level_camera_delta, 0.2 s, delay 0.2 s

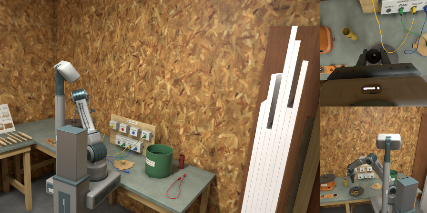R -537 664 1880, 27 87 42, 84 1 -55, 36. Base. Camera 892, 2 22 98, 100 -8 0

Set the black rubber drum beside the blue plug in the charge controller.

R618487470500500500498 B500500500
